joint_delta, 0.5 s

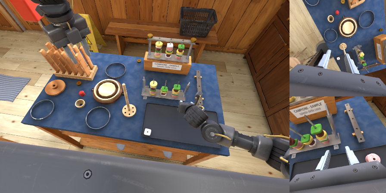R joints 31 34 -81 108 29 -71 -125, 518 -179 83, 71 -2 -71, -3 -100 0, 48. L joints 134 36 -127 118 -66 26 -142, 467 280 421, 0 0 -100, 78 -62 0, 44. Torso joints 874. Base. Head 7 58. Camera 119 8 756, 53 6 -85, 12 -99 0

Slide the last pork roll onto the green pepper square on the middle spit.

R432647544539425611575500 L500501500500500500499500 B500500500 E500500
